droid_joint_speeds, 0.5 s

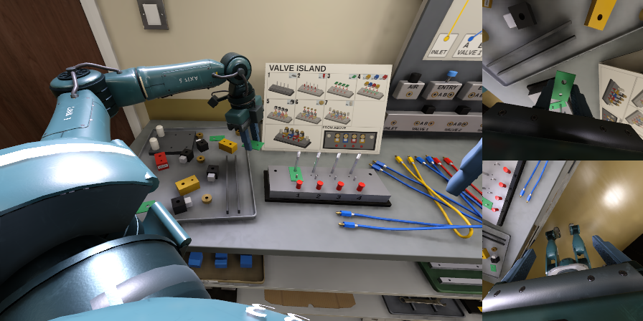R joints 126 25 -89 103 -54 98 -99, 348 -51 1206, 0 0 -100, 0 -100 0, 110. L joints 96 77 -93 101 -84 81 -54, 454 391 1015, 16 -15 -98, 97 22 12, 33. Torso joints 417. Base. Head 46 40. Camera 88 61 1355, 54 55 -64, 72 -70 0

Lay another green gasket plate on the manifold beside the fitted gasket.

[0.00, 0.00, 0.00, 0.00, 0.00, 0.00, 0.00, 0.00, 0.09, -0.71, 0.09, -0.27, -0.02, 0.35, -0.67, 1.00, 0.000, 0.000, 0.000, 0.000, 0.00, 0.00]
